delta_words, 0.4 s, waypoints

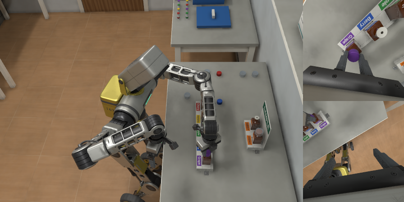R -59 1144 674, 0 100 0, -38 0 -93, 110. L 176 1350 792, 0 100 0, 87 0 49, 31. Base. Camera 1469, -6 76 64, 100 8 0

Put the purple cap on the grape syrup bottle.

R right 1 L right 1 down 4 cw 51 close 10
